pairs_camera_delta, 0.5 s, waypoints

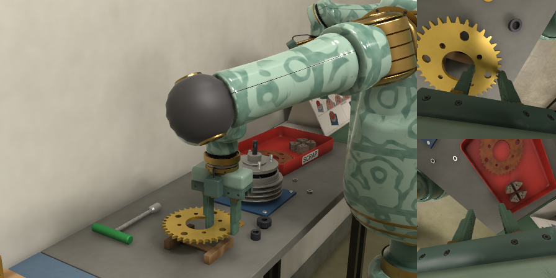R 302 -129 1487, 0 95 32, -45 -28 85, 45. L 27 170 1063, 1 95 31, 88 14 -46, 44. Base. Camera 1402, 0 -95 -32

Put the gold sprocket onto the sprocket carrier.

R: position x=+1 y=+0 z=+0 | L: position x=+77 y=-144 z=+107 rotation rx=+0.3 ry=+0.0 rz=+0.5 grip=-10 | base forward=+0 left=+0 turn_left=+0.0
